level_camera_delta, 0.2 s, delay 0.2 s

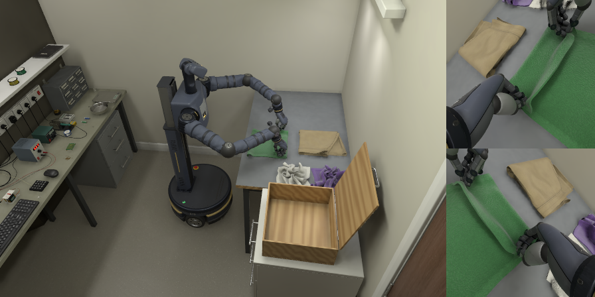R 254 1485 1603, -32 95 6, 92 30 24, 0, tips 16 49 120, 20 63 125, 4 59 124, -13 57 122, -27 60 110. L 288 1483 1830, -32 95 6, -78 -30 56, 0, tips 13 -47 123, 22 -53 127, 3 -46 123, -13 -47 122, -27 -49 109. Base. Camera 1517, -4 67 74, 100 7 0

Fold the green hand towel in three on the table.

R492504502500500502500t503522486i499481492m500493497r500501500l500501500 L491504502500500502500t507467480i497527487m502506496r500500500l500500500 B500500500
